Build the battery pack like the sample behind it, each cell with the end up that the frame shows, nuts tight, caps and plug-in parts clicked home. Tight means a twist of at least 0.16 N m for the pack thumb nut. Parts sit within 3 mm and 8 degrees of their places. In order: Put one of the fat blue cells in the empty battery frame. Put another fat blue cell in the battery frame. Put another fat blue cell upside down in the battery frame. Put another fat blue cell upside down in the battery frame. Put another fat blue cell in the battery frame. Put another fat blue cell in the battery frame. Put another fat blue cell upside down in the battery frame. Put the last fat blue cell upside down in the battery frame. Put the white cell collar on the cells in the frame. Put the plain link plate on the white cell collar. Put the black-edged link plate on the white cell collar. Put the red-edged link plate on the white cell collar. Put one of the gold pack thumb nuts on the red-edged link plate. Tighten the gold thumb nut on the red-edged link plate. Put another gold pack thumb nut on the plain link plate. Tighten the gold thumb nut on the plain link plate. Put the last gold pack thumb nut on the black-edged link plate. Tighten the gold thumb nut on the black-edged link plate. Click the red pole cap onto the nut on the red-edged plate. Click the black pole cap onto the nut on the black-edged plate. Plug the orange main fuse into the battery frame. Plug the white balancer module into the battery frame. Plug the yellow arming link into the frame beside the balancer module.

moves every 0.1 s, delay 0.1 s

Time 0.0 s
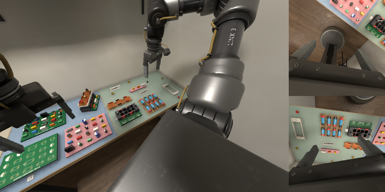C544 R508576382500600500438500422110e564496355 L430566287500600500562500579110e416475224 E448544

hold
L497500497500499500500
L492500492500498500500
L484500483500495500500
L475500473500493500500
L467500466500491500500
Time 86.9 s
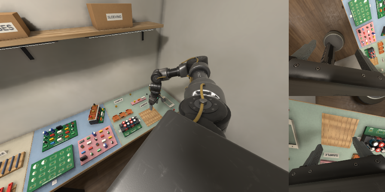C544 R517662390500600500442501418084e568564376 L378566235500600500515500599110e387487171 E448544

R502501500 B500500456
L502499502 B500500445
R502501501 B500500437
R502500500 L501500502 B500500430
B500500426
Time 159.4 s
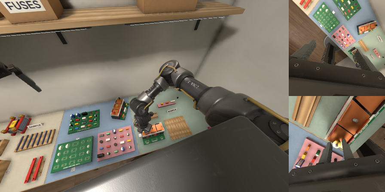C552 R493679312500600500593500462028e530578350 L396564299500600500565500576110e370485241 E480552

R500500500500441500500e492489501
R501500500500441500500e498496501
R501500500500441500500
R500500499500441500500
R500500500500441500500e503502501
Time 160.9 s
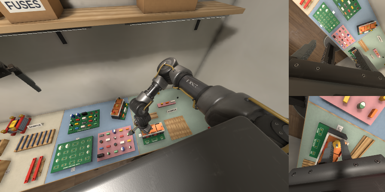C552 R493679312500600500420500560020e527576350 L396564299500600500565500576110e370485241 E480552

R501502500500524500500
R501502500500545500500
R501502500500556500500
R501502500500558500500
R501502500500559500500
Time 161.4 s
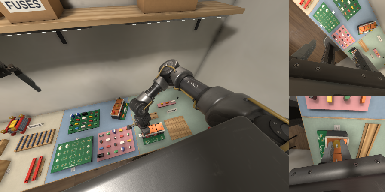C552 R493678312500600500460500592020e530579350 L396564298500600500565500576110e370485241 E480552

R501502500500559500500e508510499
R501502500500559500500
R501502500500558500500
R501502500500558500500
R501502499500558500500e505509498
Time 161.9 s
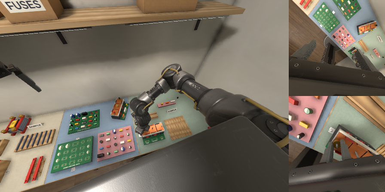C552 R493679312500600500559500581020e534584349 L396564299500600500565500576110e370485241 E480552

R501502499500559500500e503505499
R501502499500559500500e499499500
R501502499500559500500
R500502499500559500500e502505499
R500502499500559500500e498499500
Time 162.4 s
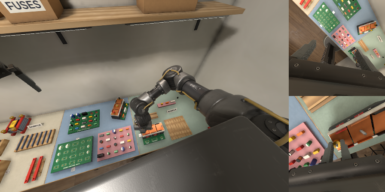C552 R493679312500600500599500490020e535586349 L396564299500600500565500576110e370485241 E480552

R500502499500556500500e498499500
R500502499500551500500
R500502499500543500500
R500502499500535500500e500501500
R500502499500527500500e495492502
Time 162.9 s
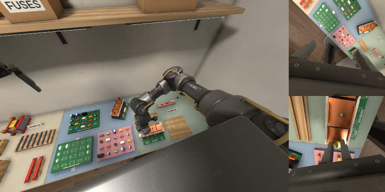C552 R494679312500600500551500414020e536587349 L396564299500600500565500576110e370485241 E480552

R500502500500517500500
hold
hold
hold
R500502500500515500500
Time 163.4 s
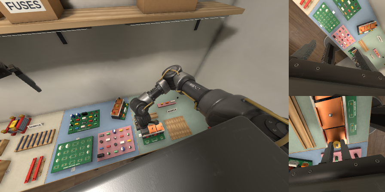C552 R494679312500600500529500404020e534585349 L396564299500600500565500576110e370485241 E480552

R500502500500527500500
R500502500500521500500e502503500
R500502500500510501500
hold
hold
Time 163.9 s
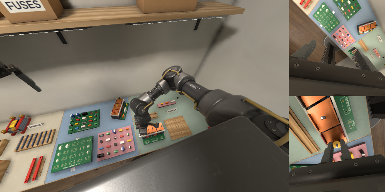C552 R494679312500600501506501400020e535586349 L396564299500600500565500576110e370485241 E480552

R500502500499502500510
R500502500499502500508
hold
hold
R500499500
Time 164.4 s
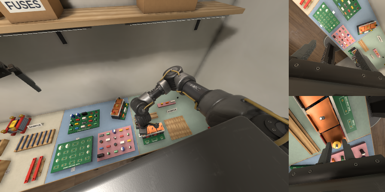C552 R494679312500600500504500400029e536586349 L396564299500600500565500576110e370485241 E480552

R500493500
R500486501501500499500
R504479509501497498500e493471508
R508477520500493497508e499462511
R514488535500489495500e510470510
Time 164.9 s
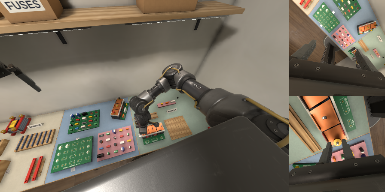C552 R494674313501600501506501400028e534580351 L396564299500600500565500576110e370484241 E480552

R519502545501485493500
R522510552502483493500
R521510552502483493500
R521510552503483493500
R520510551503483493500
